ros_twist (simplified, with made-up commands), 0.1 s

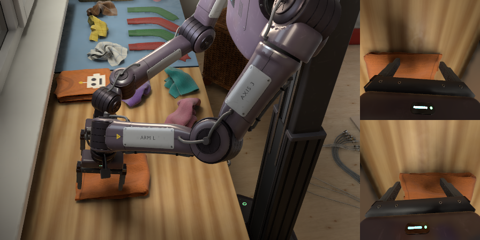R 505 -40 810, 16 -1 -99, -99 5 -16, 106. L 511 94 812, 16 -1 -99, 99 -5 16, 106. Base. Camera 423 882 1717, -13 -75 -65, -99 15 3

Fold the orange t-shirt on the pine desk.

right_twist: {linear: {x: -0.092, y: 0.014, z: 0.018}, angular: {x: 0.00, y: 0.00, z: 0.00}}
right_gripper: {position: 0.106}
left_twist: {linear: {x: -0.098, y: 0.005, z: 0.025}, angular: {x: 0.00, y: 0.00, z: 0.00}}
left_gripper: {position: 0.106}
cmd_vel: {linear: {x: 0.000, y: 0.000}, angular: {z: 0.00}}
